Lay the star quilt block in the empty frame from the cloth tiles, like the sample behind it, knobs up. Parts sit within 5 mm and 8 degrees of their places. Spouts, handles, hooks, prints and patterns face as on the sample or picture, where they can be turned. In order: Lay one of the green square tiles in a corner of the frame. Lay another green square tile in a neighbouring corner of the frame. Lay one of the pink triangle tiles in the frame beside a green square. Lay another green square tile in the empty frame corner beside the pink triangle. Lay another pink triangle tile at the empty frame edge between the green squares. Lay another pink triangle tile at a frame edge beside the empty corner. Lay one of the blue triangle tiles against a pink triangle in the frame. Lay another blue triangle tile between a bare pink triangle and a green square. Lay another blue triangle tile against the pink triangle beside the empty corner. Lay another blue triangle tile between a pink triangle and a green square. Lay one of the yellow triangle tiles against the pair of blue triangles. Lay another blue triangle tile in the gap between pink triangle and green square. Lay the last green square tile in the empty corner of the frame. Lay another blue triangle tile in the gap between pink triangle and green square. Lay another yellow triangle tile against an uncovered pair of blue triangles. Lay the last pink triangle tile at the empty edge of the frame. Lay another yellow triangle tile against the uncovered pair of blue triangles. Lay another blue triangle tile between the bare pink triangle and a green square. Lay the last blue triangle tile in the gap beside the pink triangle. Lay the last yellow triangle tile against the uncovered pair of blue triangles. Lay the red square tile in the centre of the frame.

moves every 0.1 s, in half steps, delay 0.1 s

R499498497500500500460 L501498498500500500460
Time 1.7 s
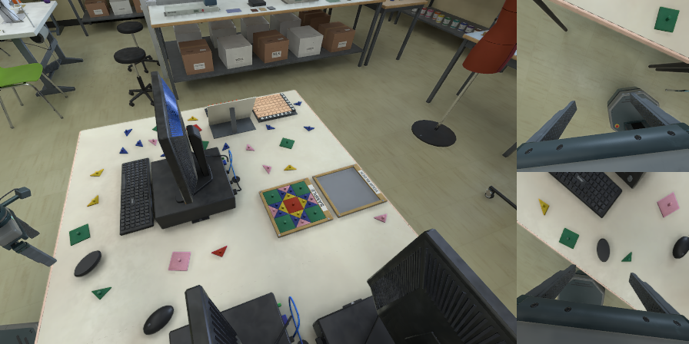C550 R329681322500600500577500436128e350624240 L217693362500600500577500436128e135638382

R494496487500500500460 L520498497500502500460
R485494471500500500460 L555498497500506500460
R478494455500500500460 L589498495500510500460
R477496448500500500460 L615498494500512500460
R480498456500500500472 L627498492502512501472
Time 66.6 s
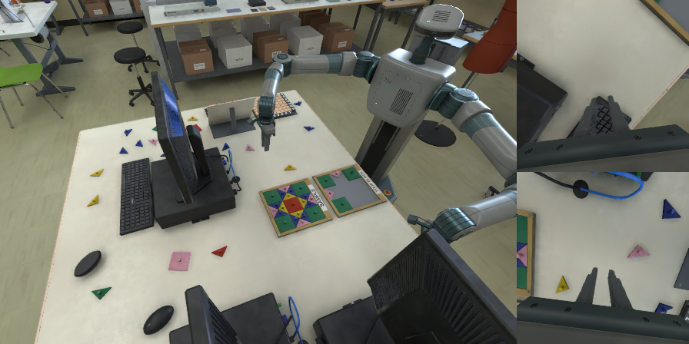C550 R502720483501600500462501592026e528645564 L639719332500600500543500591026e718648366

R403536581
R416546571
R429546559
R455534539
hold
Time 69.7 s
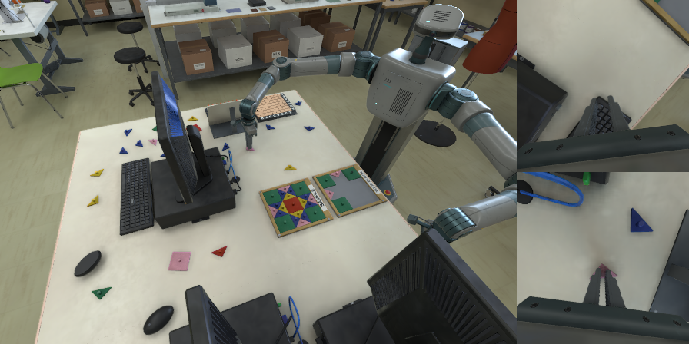C550 R484736498500600500460500592011e529653569 L639719332500600500543500591026e718648366

hold
hold
R503474499
R510448497
R535424486500502500500
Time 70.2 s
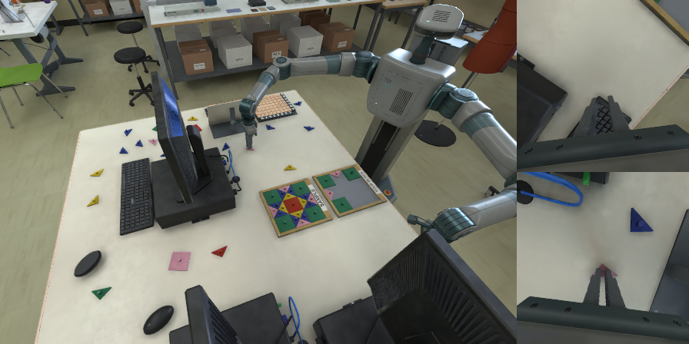C550 R484734497500600500460500592011e529652570 L639719332500600500543500591026e718648366

R567420474500506500500
R597434459500506500500
R614452453501508498500e498474489
R622472448501506498500
R627484447501506498500
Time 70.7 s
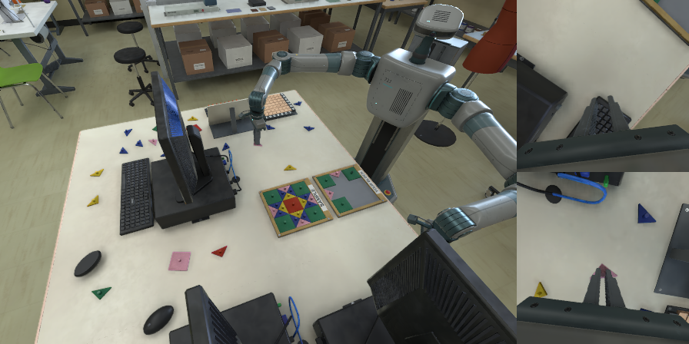C550 R500721490499600500464500593011e528645571 L640719332500600500542500591026e718648366

R629494446501506498500
R629496446501508498500
R627498445499508497500
R627498445499506497500e500500444
R627500445499506497500e501498436
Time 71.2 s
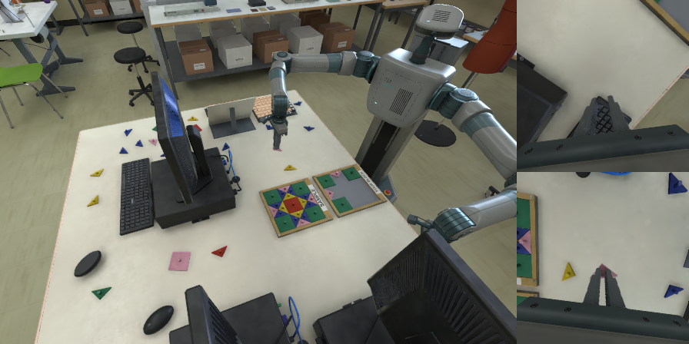C550 R527720479500600500469500595011e528645563 L640719332500600500543500591026e718648366

R627498445500506500500
R627498445500506500500
R627498445498506499500
R627500447499508497500
R629500448499508497500
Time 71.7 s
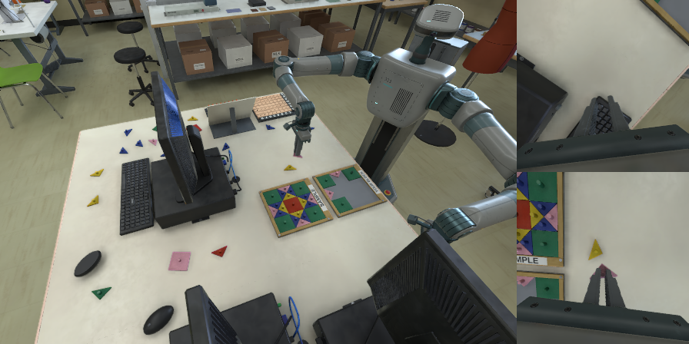C550 R553720467499600500473500596011e530645546 L640719332500600500543500591026e718648366

R629498448
R629498448500506500500e527498395
R627498447500506500500
R627498447500508500500
R627498447498506499500
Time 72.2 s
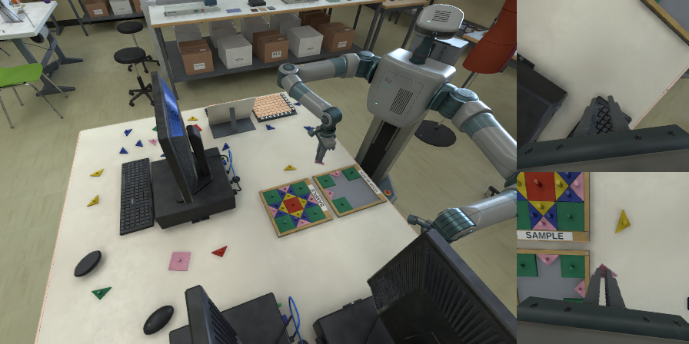C550 R580720455499600500478500598011e536645524 L640719332500600500543500591026e718648366

R627498447498506499500
R627498447498506499500
R627498447498508499500
R627500447498508499500
R625504447498506499500
